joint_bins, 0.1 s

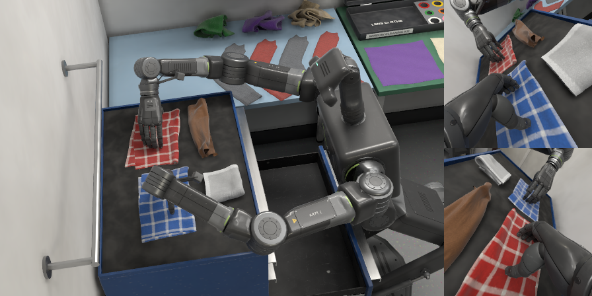R joints 105 28 -69 47 111 -93 -61, 634 -192 975, 0 1 -100, 9 100 1, 76, tips 15 1 124, 21 92 125, 4 92 125, -13 93 122, -27 94 107. L joints 104 20 -68 54 109 -88 -51, 617 79 975, 0 -1 -100, -3 100 -1, 76, tips 15 -1 124, 21 -92 125, 4 -92 125, -12 -93 122, -27 -94 107. Torso joints 173. Base. Camera 526 1178 2286, -5 -70 -72, -99 13 -6

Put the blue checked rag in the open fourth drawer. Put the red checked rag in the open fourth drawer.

128 128 128 128 128 128 128 202 128 128 128 128 128 128 128 128 128 128 128 128 128 128 128 128 128 128 128 128 128 128 201 128 128 128 128 128 128 128 128 128 128 128 128 128 128 128 128 128 128 128
